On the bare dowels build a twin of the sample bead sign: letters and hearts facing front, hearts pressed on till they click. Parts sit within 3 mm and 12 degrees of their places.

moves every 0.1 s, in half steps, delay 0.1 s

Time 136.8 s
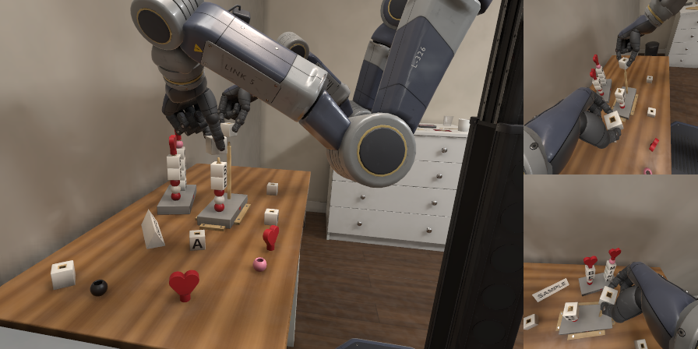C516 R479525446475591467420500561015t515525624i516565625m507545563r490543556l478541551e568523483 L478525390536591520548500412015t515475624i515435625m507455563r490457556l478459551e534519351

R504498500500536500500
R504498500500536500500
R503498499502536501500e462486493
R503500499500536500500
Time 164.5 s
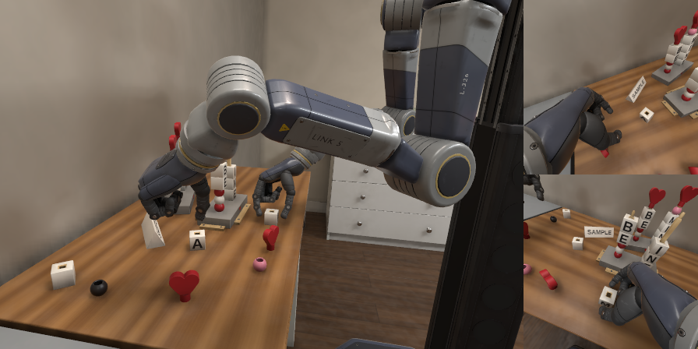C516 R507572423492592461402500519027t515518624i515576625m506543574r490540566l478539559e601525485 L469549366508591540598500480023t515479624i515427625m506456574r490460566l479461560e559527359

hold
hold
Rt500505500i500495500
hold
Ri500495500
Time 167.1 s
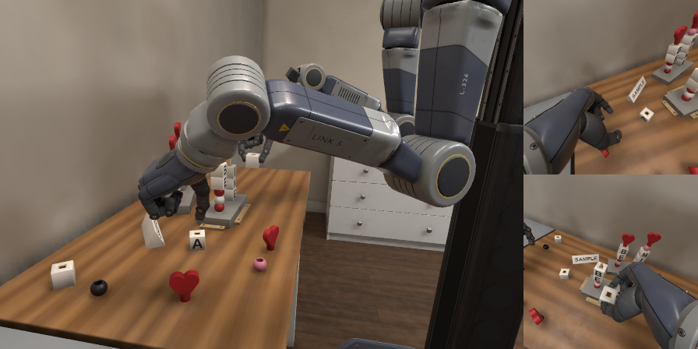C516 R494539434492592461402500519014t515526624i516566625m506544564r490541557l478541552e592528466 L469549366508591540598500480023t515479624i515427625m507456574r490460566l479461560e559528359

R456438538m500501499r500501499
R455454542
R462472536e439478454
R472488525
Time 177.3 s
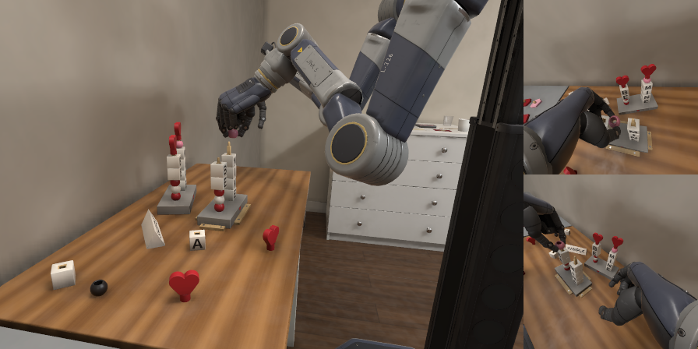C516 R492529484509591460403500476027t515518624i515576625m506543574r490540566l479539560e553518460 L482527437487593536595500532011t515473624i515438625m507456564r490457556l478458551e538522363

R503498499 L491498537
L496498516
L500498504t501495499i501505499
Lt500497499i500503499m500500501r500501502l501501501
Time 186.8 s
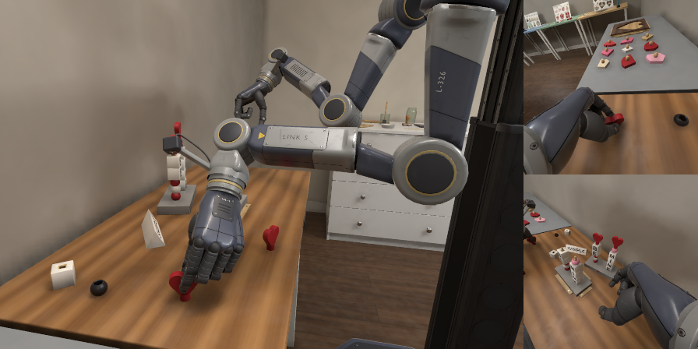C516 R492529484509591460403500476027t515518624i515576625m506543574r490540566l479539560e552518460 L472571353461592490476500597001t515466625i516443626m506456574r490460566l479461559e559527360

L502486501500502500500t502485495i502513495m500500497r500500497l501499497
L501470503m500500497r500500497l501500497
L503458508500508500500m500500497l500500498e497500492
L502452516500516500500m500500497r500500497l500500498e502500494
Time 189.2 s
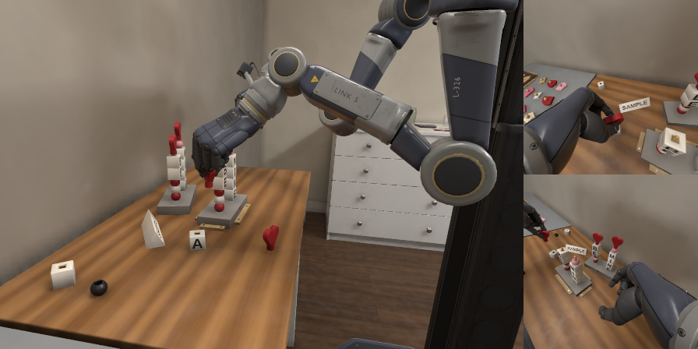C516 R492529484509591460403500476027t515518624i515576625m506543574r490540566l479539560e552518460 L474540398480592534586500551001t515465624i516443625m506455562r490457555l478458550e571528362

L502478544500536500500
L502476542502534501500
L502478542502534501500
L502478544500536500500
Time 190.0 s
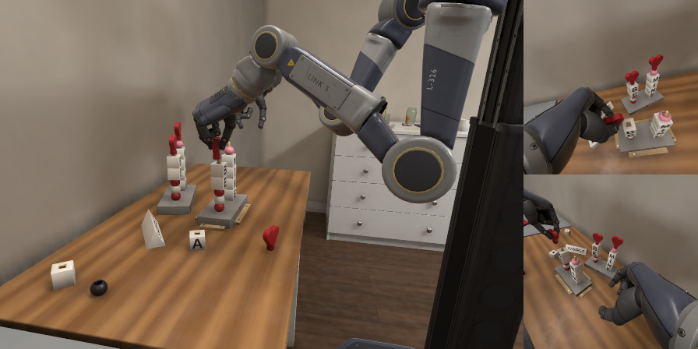C516 R492529484509591460403500476027t515518624i515576625m506543574r490540566l479539560e552518460 L475531418500592539600500499001t515465624i516443625m506455562r490457555l478458550e555527358

L504486528503522499500
L504490517502514501500
L503492508
L501496503500502500500
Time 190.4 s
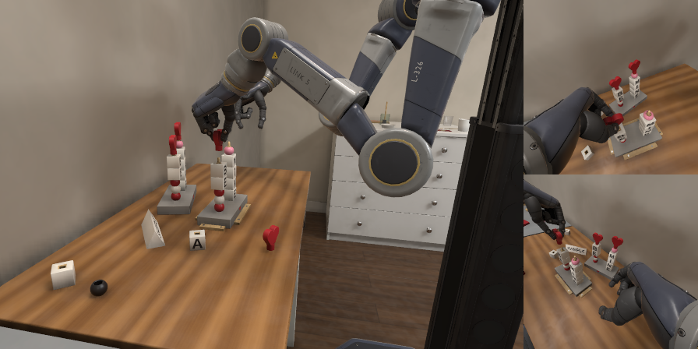C516 R492529484509591460403500476027t515518624i515576625m506543574r490540566l479539560e552518460 L476528424508592539598500482001t515465624i516443625m506455562r490457555l478458550e547525357

hold
hold
hold
L503504499500498500500
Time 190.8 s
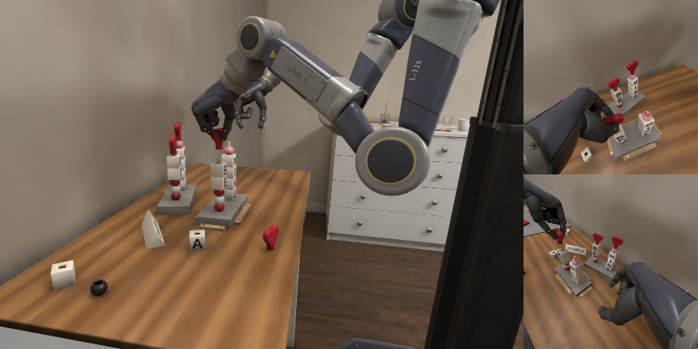C516 R492529484509591460403500476027t515518624i515576625m506543574r490540566l479539560e552518460 L475527425508592539598500481001t515465624i516443625m506455562r490457555l478458550e546525356

L503508499500496500500
L501512498499494502500
L501518498497492501500
L503520499498494499500
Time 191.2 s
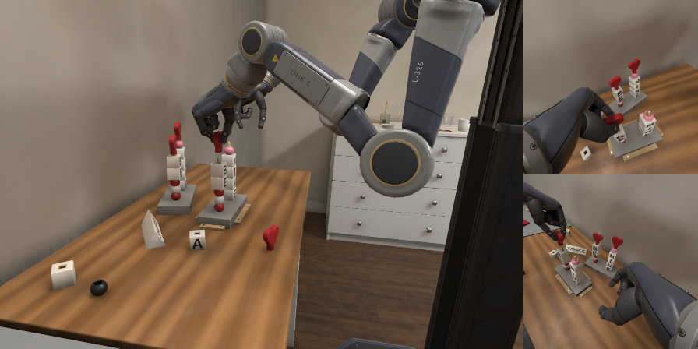C516 R492529484509591460403500476027t515518624i515576625m506543574r490540566l479539560e552518460 L475530425506592538599500484001t515465624i516443625m506455562r490457555l478458550e548525357

L502518501498496499500
L501514498
L503512499
L501508498
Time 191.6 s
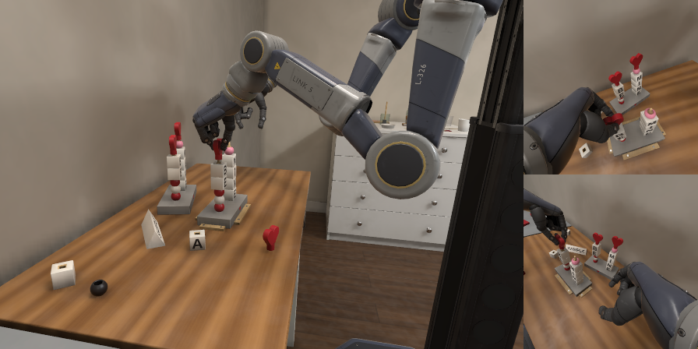C516 R492529484509591460403500476027t515518624i515576625m506543574r490540566l479539560e552518460 L475534425506593537599499487001t515465624i516443625m506455562r490457555l478458550e550526357

L501504498
hold
L503500499
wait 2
L503502499t504475490i505523490m500501501r500501501l501500501
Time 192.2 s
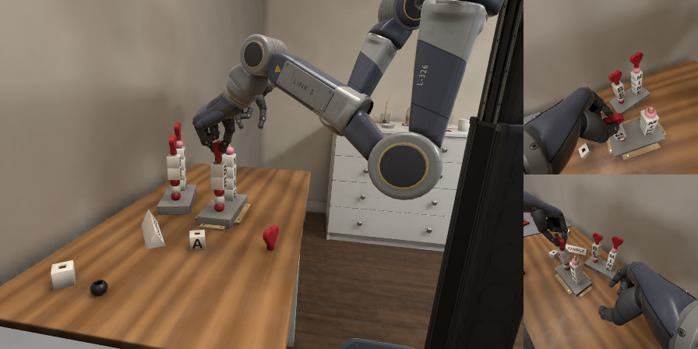C516 R492529484509591460403500476027t515518624i515576625m506543574r490540566l479539560e552518460 L475535425506593537599499487001t515465624i516443625m506455562r490457555l478458550e551526358

L503506499t506462480i508535480m500501502
L503512499t507459477i509538476m500500501r500500501
L503518499t507459476i509539475
L500522500m500500499r500499499
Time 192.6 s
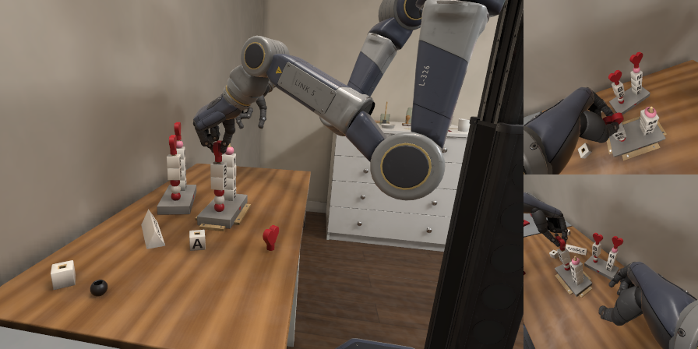C516 R492529484509591460403500476027t515518624i515576625m506543574r490540566l479539560e552518460 L475535425505592538599500487000t516463624i516443625m507455564r490457557l478458551e552526358

L500526500t506460477m500500499
hold
hold
L500514500
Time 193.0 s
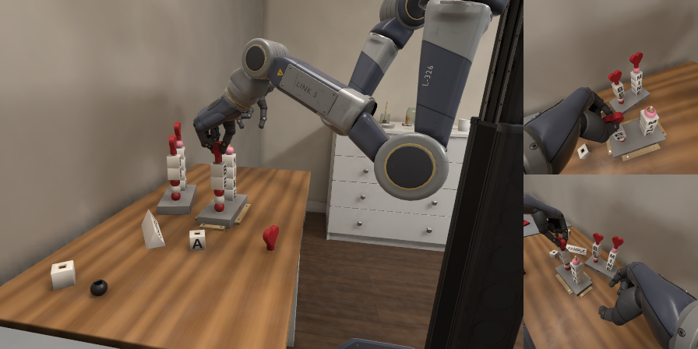C516 R493529484509591460403500476027t515518624i515576625m506543574r490540566l479539560e552518460 L475535425504592538599501487000t516463624i516443625m507455563r490457556l479458551e553526358

L501506498
L501498498
L502492501
L503490499
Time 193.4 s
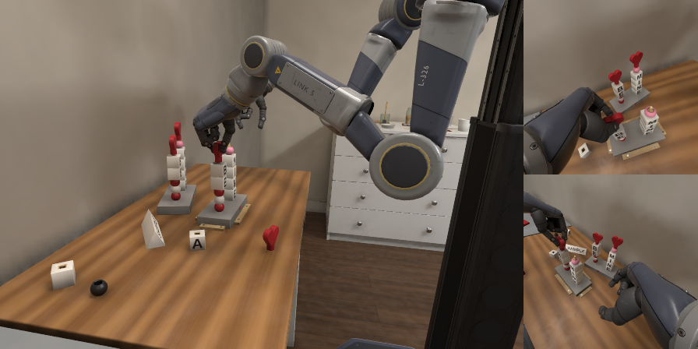C516 R492529484510591460403500476027t515518624i515576625m506543574r490540566l479539560e552518460 L475535425506593537599499487000t516463624i516443625m507455563r490457556l479458551e551526358

L503490499
hold
L503490499
hold
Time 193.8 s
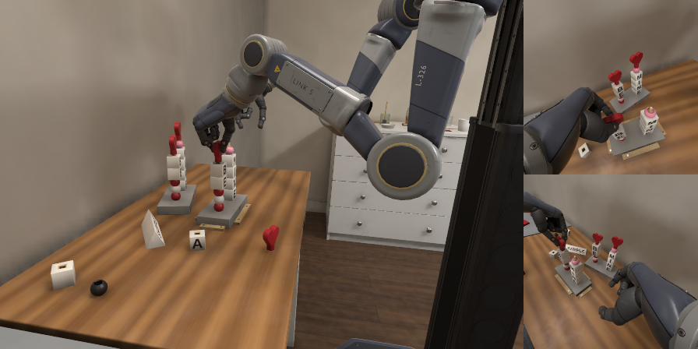C516 R492529484509591460403500476027t515518624i515576625m506543574r490540566l479539560e552518460 L475535425506593537599499487000t515463624i516443625m507455563r490457556l479458551e551526358

hold
hold
L502498496
L502504496t505469485i507532483
Lt501489496i502512496
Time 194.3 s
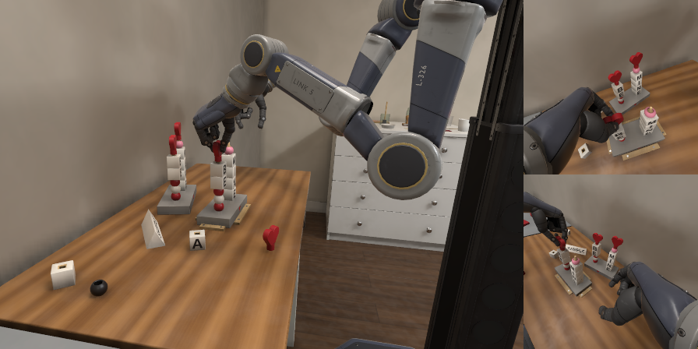C516 R492529484509591460403500476027t515518624i515576625m506543574r490540566l479539560e552518460 L475535425505593537599499487000t515463624i516443625m507455563r490457556l479458551e551526358

Lt500501500i500499500
L502502501t500502500i500498500
Lt500503500i499497500
Lt500503500i499496500
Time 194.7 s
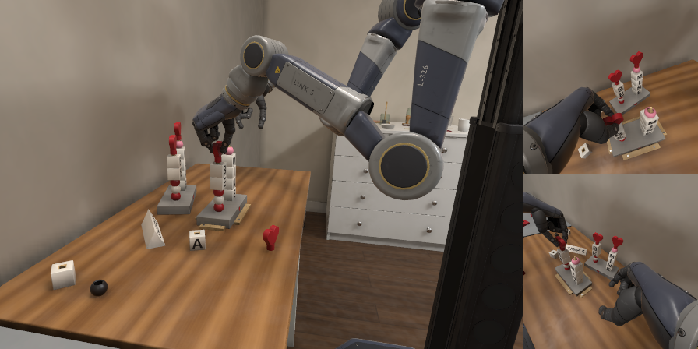C516 R492529484510591460403500476027t515518624i515576625m506543574r490540566l479539560e552518460 L475535425506593537599499487003t515466624i516441626m507455563r490457556l479458551e552526358

L503500499t500510500i499491500m500501505r500502503l500501502
Lt500508500m500501504r500501503l501502505
Lt500505500i500495500m500501507r500502506l500501504
Lm500500504r500501503l500501502
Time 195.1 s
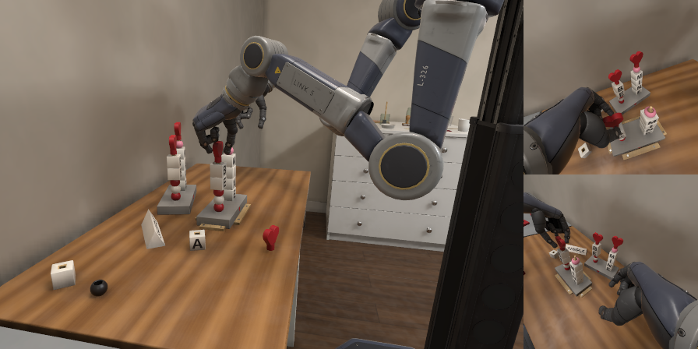C516 R492529484509591460403500476027t515518624i515576625m506543574r490540566l479539560e552518460 L475535425506593537599499487015t515474624i515432626m507456567r490458559l479460555e551526358

Lm500499504r500500502l500500502
Lm499499503r500500502
hold
Lm500500502r500500502l500500502
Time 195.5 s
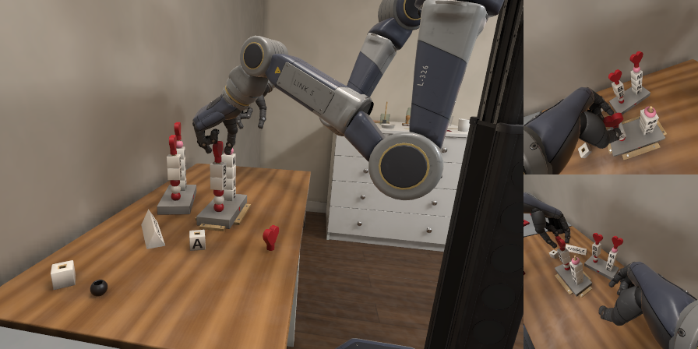C516 R492529484509591460403500476027t515518624i515576625m506543574r490540566l479539560e552518460 L475535425506593537599499487016t515475624i515431626m506456571r490459562l478460557e551526358

Lr500500502
L502498496
L501490487m500501501
L501480477r500501501l501501501
L508478460500502500500
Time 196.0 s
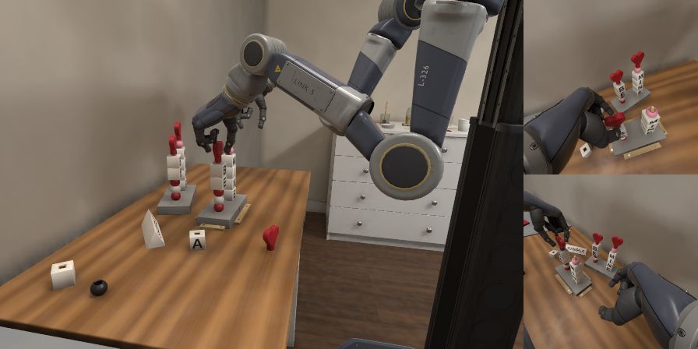C516 R492529484509591460403500476027t515518624i515576625m506543574r490540566l479539560e552518460 L475534423506593537599499487016t515475624i515431626m506456574r490459565l478460559e552526358

L516486446500508500500
L534512443502516501500
L550538445500522500500
L560554449500526500500
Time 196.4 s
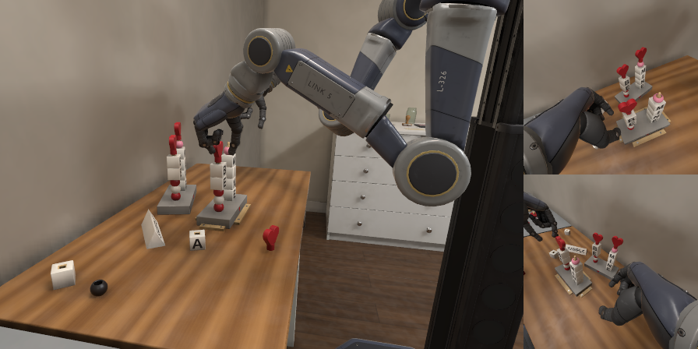C516 R492529484510591460403500476027t515518624i515576625m506543574r490540566l479539560e552518460 L480534412509592537598500479016t515475624i515431626m506457574r490460566l479461560e559527358

L563562450500528500500
L563564450500528500500
L563564452500528500500
L560562453500526500500
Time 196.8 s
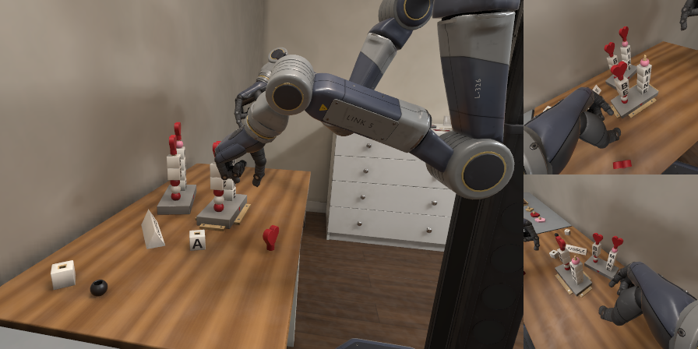C516 R492529484509591460403500476027t515518624i515576625m506543574r490540566l479539560e552518460 L494548400516592535591500459016t515475624i515431626m506457574r490460566l479461560e579527368

L555556455499524502500
L541542467497520501500
L527526481498512499500
L513512490500506500500
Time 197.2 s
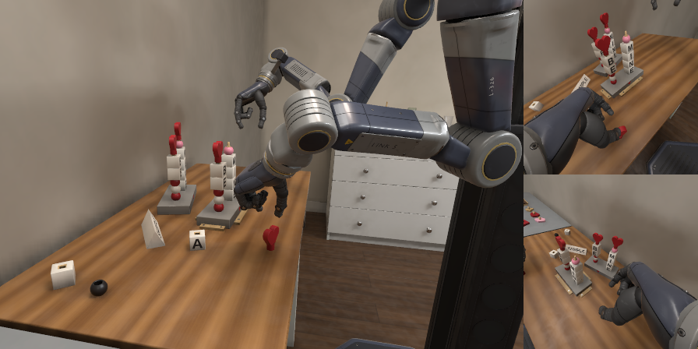C516 R492529484509591460403500476027t515518624i515576625m506543574r490540566l479539560e552518460 L504558392520592532584500445016t515475624i515431626m506457574r490460566l479461560e587525375

L506504496
hold
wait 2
L502504501
L502512501
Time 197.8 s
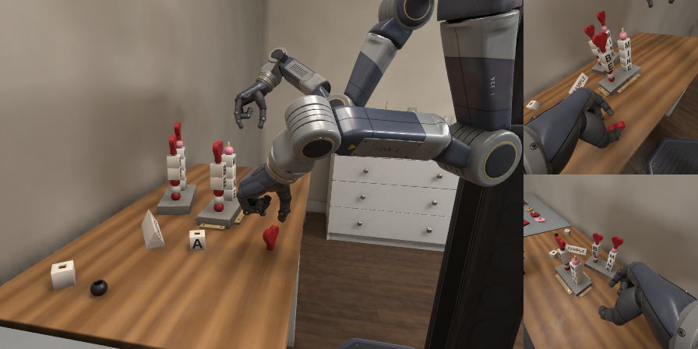C516 R492529484509591460403500476027t515518624i515576625m506543574r490540566l479539560e552518460 L505560391521592532583501444016t515475624i515431626m506457574r490460566l479461560e588524376

L503524499e497500507
L501532498e497500507
L501536498e498498504
L503534499
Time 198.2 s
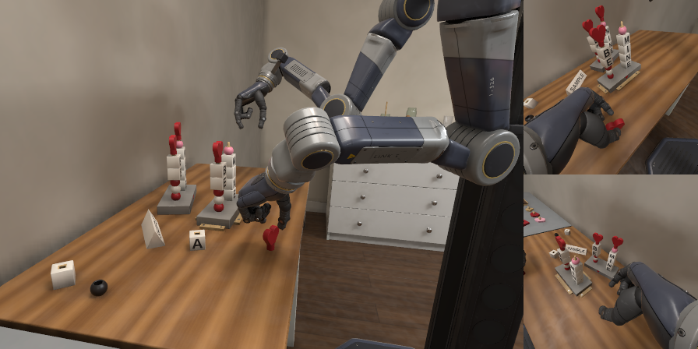C516 R492529484509591460403500476027t515518624i515576625m506543574r490540566l479539560e552519460 L505564391521592532583500444016t515475624i515431626m506457574r490460566l479461560e588524377

L501526498
L501516498498500499500
L501508498
L502502501
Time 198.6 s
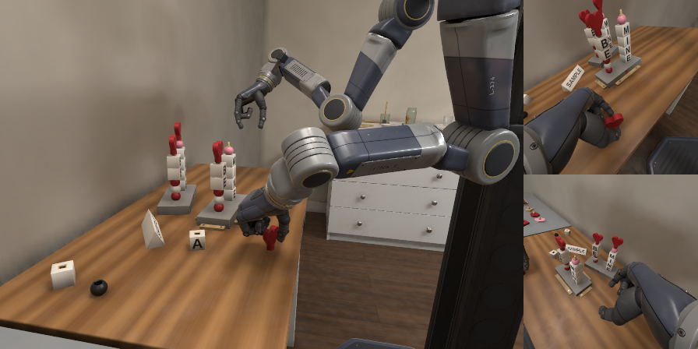C516 R492529484509591460403500476027t515518624i515576625m506543574r490540566l479539560e552518460 L505570391521592532583500444016t515475624i515431626m506457574r490460566l479461560e588524377

hold
Lt500497501i500505500
Lt500496501i500506500
Lt500495500i500506500
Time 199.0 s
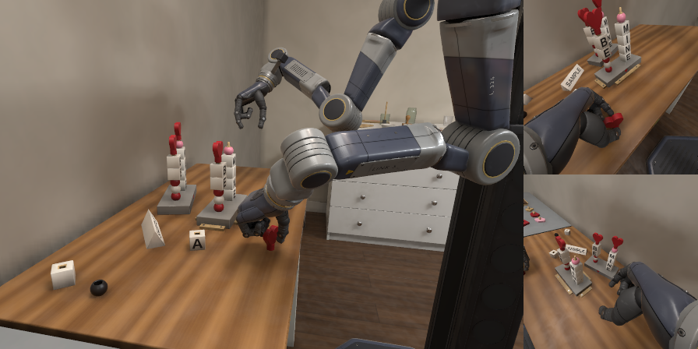C516 R492529484509591460403500476027t515518624i515576625m506543574r490540566l479539560e552518460 L505571391522592531583500444013t515474625i515434626m506457574r490460566l479461560e588524377

Lt500494500i500506500
Lt500494500i500506500
Lt500495500i501507500
Lt500494500i501507500
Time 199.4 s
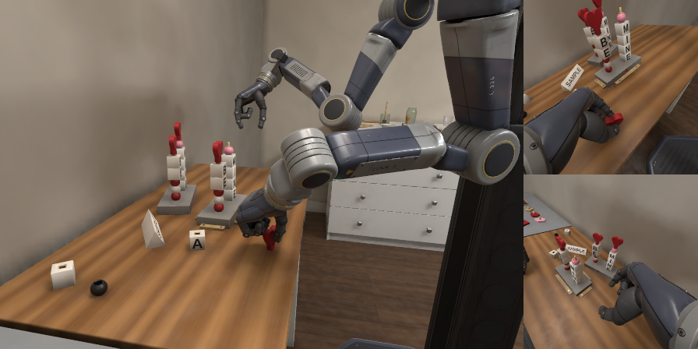C516 R492529484509591460403500476027t515518624i515576625m506543574r490540566l479539560e552518460 L505571391522592531583500444003t515467625i516441626m506457574r490460566l479461560e588524377

Lt501496499i501504499
Lt501491497i502509496m500500499r500500499l500500499
Lt501486495i502514494m500500497r500500497l501500497
L503498499t501484494i502515494
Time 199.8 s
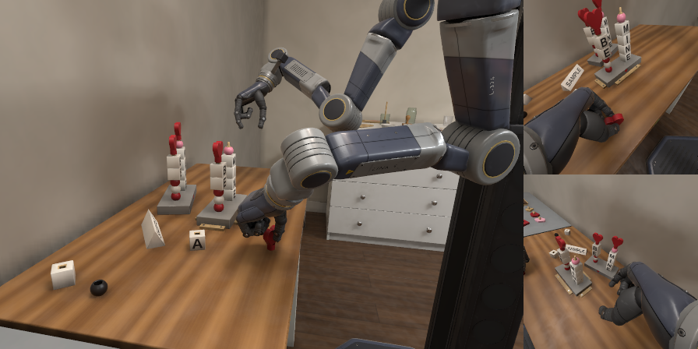C516 R492529484509591460403500476027t515518624i515576625m506543574r490540566l479539560e552518460 L505571391522592531583500444001t515465625i516443626m506457573r490460565l479461559e588524377

L502484501i502515494m500500497r500500497l501500497
L499466502500498500500m500500497r500500497l501500497
L495442513500496500500t502485495i503516494m500500497
L489422526502494501500m500500497r500500497l500500498
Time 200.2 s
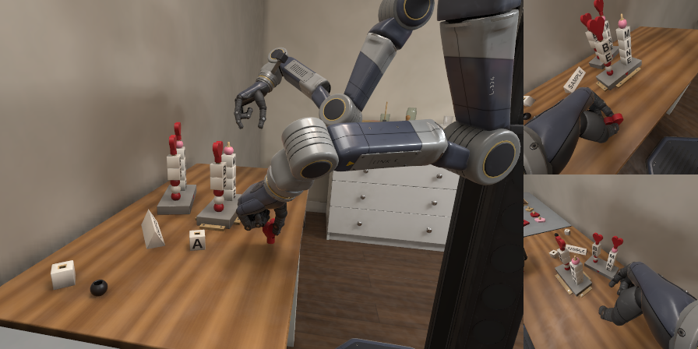C516 R492529484509591460403500476027t515518624i515576625m506543574r490540566l479539560e552518460 L505566392521592531583499445000t515465624i516443626m506457569r490460561l480461555e588524377

L483414541500492500500
L478412549500490500500m500500497r500499497l500499498
L476412555500490500500
L473414556502488501500m500500497
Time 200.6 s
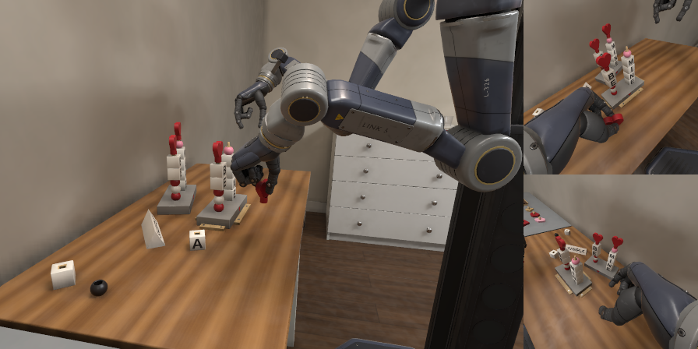C516 R492529484509591460403500476027t515518624i515576625m506543574r490540566l479539560e552518460 L500547401519593533587500450000t515465624i517443626m507456566r490460558l479460553e585525373

L473414556502488501500m500499498r499499499l500499499
L474416559501488498500
L473428562501486498500
L469442570502484501500t503485495i502515494m500499499r500499499l500499499
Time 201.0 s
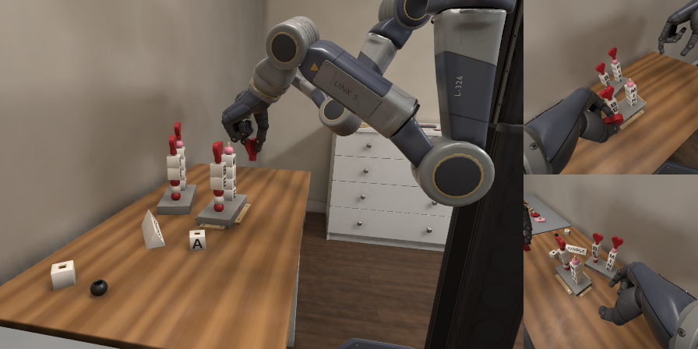C516 R492529484509591460403500476027t515518624i515576625m506543574r490540566l479539560e552518460 L494529414516593534591499458000t515465624i517443626m507456564r490459557l479459552e569528361

L465464581502482501500e391480477
L459482589502480501500
L459494589502480501500
L463498584502482501500
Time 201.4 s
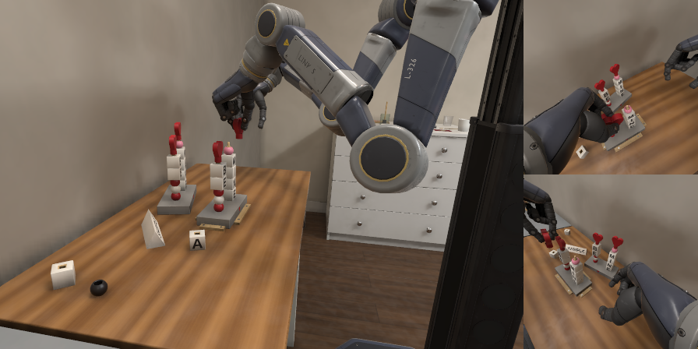C516 R492529484509591460403500476027t515518624i515576625m506543574r490540566l479539560e552518460 L485522433511593536596500471001t515465624i516443626m507455563r490458556l478458551e544524356

L473500560502486501500
L483500536502490501500
L491500516
L498500504
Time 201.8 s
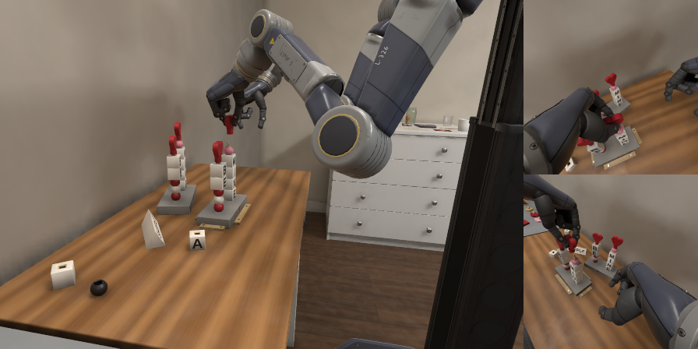C516 R492529484509591460403500476027t515518624i515576625m506543574r490540566l479539560e553518460 L480522445508593537598500480001t515465624i516443626m507455563r490458556l478458551e532519362

hold
hold
hold
hold
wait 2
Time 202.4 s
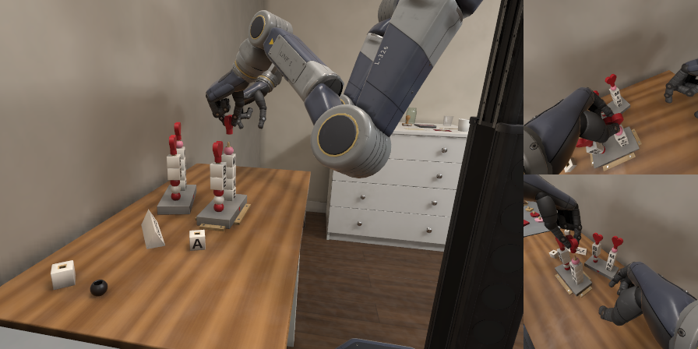C516 R492529484509591460403500476027t515518624i515576625m506543574r490540566l479539560e552518460 L479522445508592537598500480001t515465624i516443626m507455563r490458556l478458551e532519362

hold
L501502498500498500500
L501508498498496499500
L503514499498496499500
L503518499497494501500
L501518498497494501500
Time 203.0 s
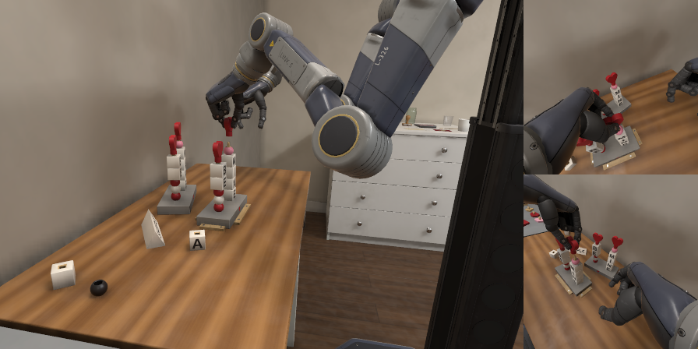C516 R492529484509591460403500476027t515518624i515576625m506543574r490540566l479539560e552518460 L479524445507593537598500482001t515465624i516443626m507455563r490458556l478458551e533520363

L500518500
L500516500500498500500
L503512499
L503506499
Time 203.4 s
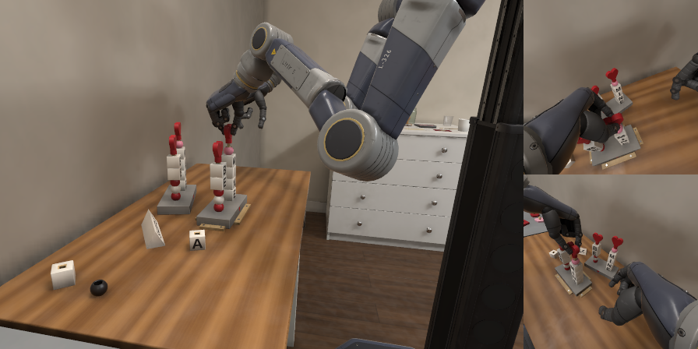C516 R492529484509591460403500476027t515518624i515576625m506543574r490540566l479539560e552518460 L479528445506593536599500485001t515465624i516443626m507455563r490458556l478458551e535521363

L501504498
hold
hold
L503502497t502480493i503519492r500499500
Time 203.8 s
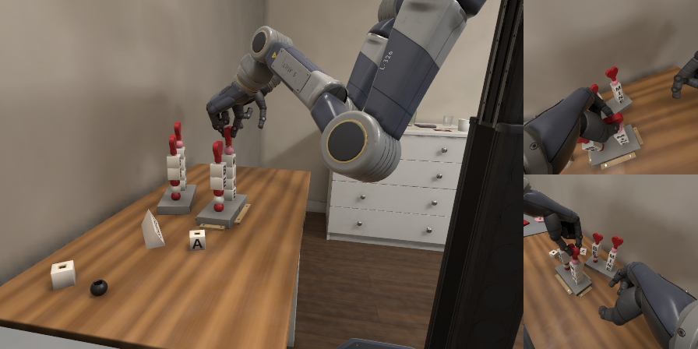C516 R492529484509591460403500476027t515518624i515576625m506543574r490540566l479539560e552518460 L479529445506593536599500485001t516465624i516443626m507455563r490458556l478458551e536521362

L503506499t504468485i506531483m500501501r500499501l500500501
L503512499t506458476i509540474r500499500
L503518497
L503522497m500500499
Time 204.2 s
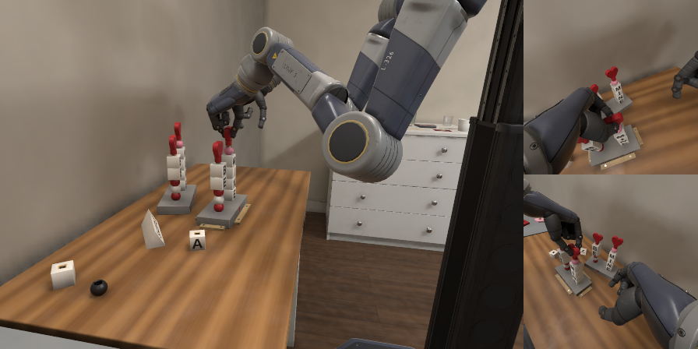C516 R492529484509591460403500476027t515518624i515576625m506543574r490540566l479539560e552518460 L479529445505593536599500485000t516464624i516444625m507455563r490457557l478458551e536521362

L501526498l500500499
L501526498i509541473
L501522498
L501514498
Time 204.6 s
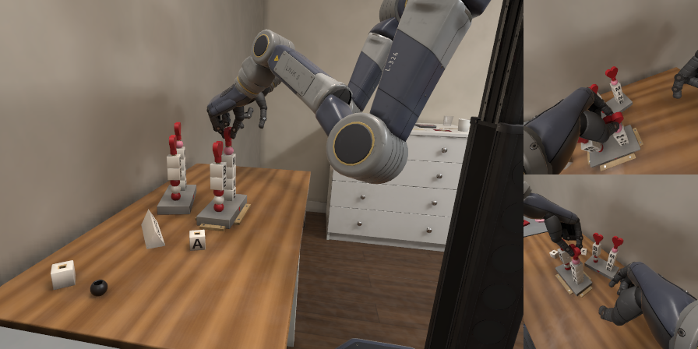C516 R493529484509591460403500476027t515518624i515576625m506543574r490540566l479539560e552518460 L479530445504593537599501485000t517463624i516443625m507455563r490457556l478458551e537522362

L501506498
L501498498
L501492498
L502490496
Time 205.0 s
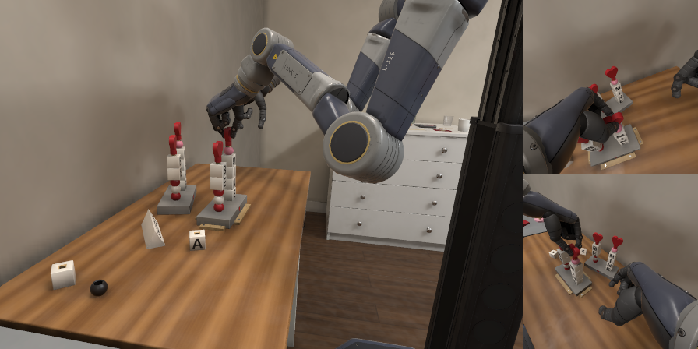C516 R492529484510591460403500476027t515518624i515576625m506543574r490540566l479539560e552518460 L479530445506593536599500485000t516463624i516444625m507455563r490457556l478458551e536521362

L503490497
L503490497
hold
L502492501
